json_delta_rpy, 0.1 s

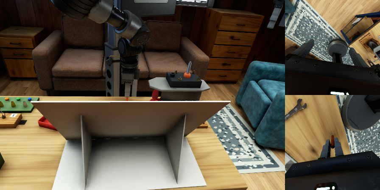R 331 -256 51, 0 0 -100, -78 62 0, 14. L 608 281 368, 0 0 -100, 0 -100 0, 110. Base. Camera 899 -651 484, -64 55 -54, 60 79 8

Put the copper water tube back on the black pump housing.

{"right": {"grip": 0.00}}
